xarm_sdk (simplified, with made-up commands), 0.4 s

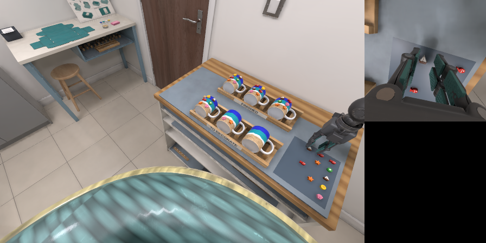R 691 -306 851, 1 0 -100, -23 -97 0, 31. Base. Camera 114 37 1438, 52 31 -80, 52 -86 0
arm.set_servo_cartesian([691.1, -306.4, 851.1, -179.7, -0.2, -13.1])
arm.set_gripper_position(235)
base.move(0.0, 0.0, 0.0)

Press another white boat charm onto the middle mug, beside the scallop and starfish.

arm.set_servo_cartesian([691.2, -306.2, 846.3, -179.8, -0.5, -13.2])
base.move(-0.1, 0.0, 0.0)
